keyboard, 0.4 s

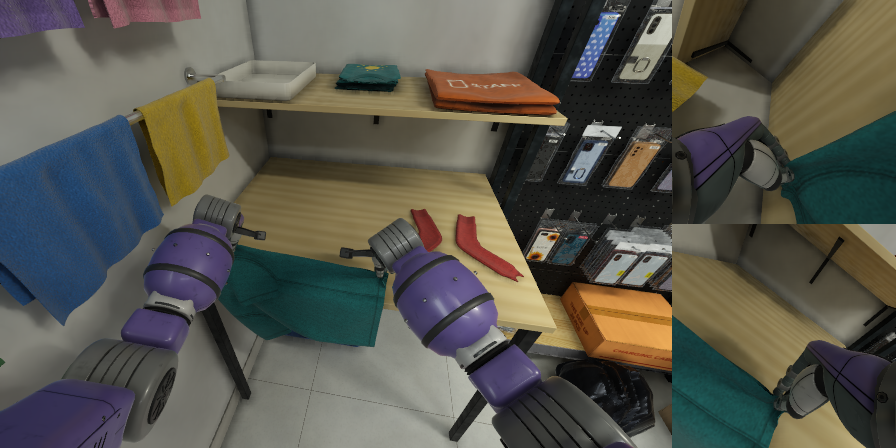R 103 503 474, 2 100 9, 17 -9 98, 0, tips 14 36 125, 22 49 125, 4 49 126, -13 47 121. L -266 503 552, -28 96 6, 7 9 -99, 0, tips 17 -41 124, 20 -56 124, 6 -51 127, -12 -49 122. Base. Head 10 38. Camera 1360, 0 61 79, 100 0 0

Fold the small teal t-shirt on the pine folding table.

-
